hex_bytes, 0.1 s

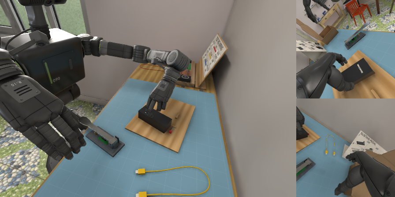R -183 258 197, 0 100 0, 91 0 -42, 96, tips 15 -12 123, 21 106 124, 4 106 125, -13 107 122, -28 104 102. L 55 404 457, 0 100 0, 61 0 79, 66, tips 15 -6 125, 24 -87 125, 6 -88 126, -10 -40 66, -22 -39 59. Base. Camera 495, 3 61 79, 100 -5 0

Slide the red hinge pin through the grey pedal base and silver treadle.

8008008008008008000008008008008008008008008008008008008008008008007FD7FC82E8008008004F3800800800800800800800800800800800800800800800800800800
